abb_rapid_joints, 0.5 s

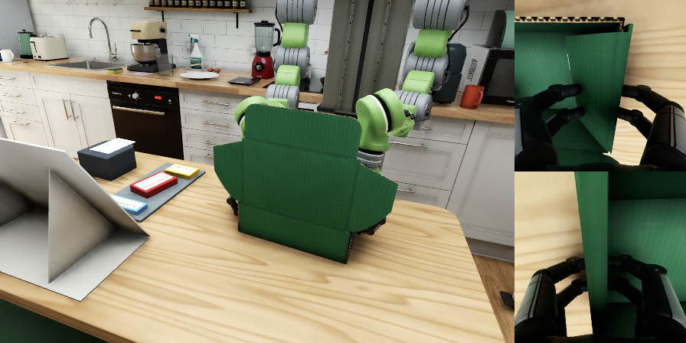R joints -10 6 36 60 134 128 53, 540 -119 862, 0 0 -100, -2 100 0, 4, tips 18 -10 130, 18 9 131, -18 10 130, -18 -11 130. L joints -10 -7 55 59 140 125 57, 534 105 902, 11 -8 -99, 0 100 -8, 46, tips 19 30 131, 18 -32 131, -18 -29 130, -18 29 131. Torso joints 763. Base. Camera 1143 163 1309, -82 -37 -44, -43 90 3
T_ROB_R: MoveAbsJ [-9.8,6.0,36.4,60.3,134.1,128.1,53.0], vmax, fine, tool0;
T_ROB_R: g_MoveTo 3.9;
T_ROB_R: Set_thumb [18.1,-10.5,129.9];
T_ROB_R: Set_index [18.4,9.4,130.6];
T_ROB_R: Set_middle [-18.4,9.5,130.1];
T_ROB_R: Set_ring [-18.4,-10.9,130.1];
T_ROB_L: MoveAbsJ [-9.7,-7.2,55.4,59.0,139.9,124.6,57.4], vmax, fine, tool0;
T_ROB_L: g_MoveTo 45.6;
T_ROB_L: Set_thumb [18.5,30.0,130.7];
T_ROB_L: Set_index [18.4,-31.6,130.7];
T_ROB_L: Set_middle [-18.4,-29.4,130.5];
T_ROB_L: Set_ring [-18.4,29.3,131.0];
Set_torso [763.5];
Set_base [0.0,0.0,0.0];

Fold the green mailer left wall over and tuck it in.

T_ROB_R: MoveAbsJ [-9.8,6.1,36.4,60.2,134.0,128.2,52.9], vmax, fine, tool0;
T_ROB_R: g_MoveTo 0.0;
T_ROB_R: Set_thumb [18.2,4.5,119.8];
T_ROB_R: Set_index [19.4,-14.6,111.6];
T_ROB_R: Set_middle [-17.4,-14.7,112.0];
T_ROB_R: Set_ring [-17.4,15.0,110.2];
T_ROB_L: MoveAbsJ [-11.6,-7.6,51.1,60.0,138.8,117.7,62.5], vmax, fine, tool0;
T_ROB_L: g_MoveTo 14.6;
T_ROB_L: Set_thumb [18.5,15.0,125.2];
T_ROB_L: Set_index [18.4,-10.7,122.1];
T_ROB_L: Set_middle [-18.4,-6.6,121.2];
T_ROB_L: Set_ring [-18.4,5.3,120.4];
Set_base [0.0,-0.2,0.0];
